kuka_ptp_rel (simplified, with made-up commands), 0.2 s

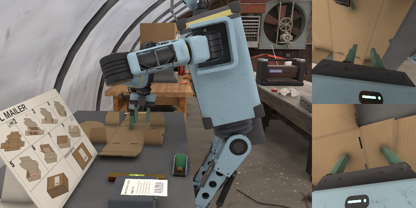R joints 102 16 -120 105 66 -62 93, 397 -49 16, 14 1 -99, 9 -100 0, 100. L joints 94 30 -103 128 66 -83 16, 315 94 85, 7 1 -100, -99 -9 -7, 40. Torso joints 477. Base. Camera 46 1244 446, 17 -96 -24, -98 -17 0

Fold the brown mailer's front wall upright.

R: PTP_REL {A1 -0.67, A2 0.06, A3 -1.99, A4 5.50, A5 -14.53, A6 -3.54, A7 11.25}
R: GRIP(99.8)
L: PTP_REL {A1 0.01, A2 -0.06, A3 0.01, A4 -0.05, A5 0.03, A6 -0.01, A7 0.01}
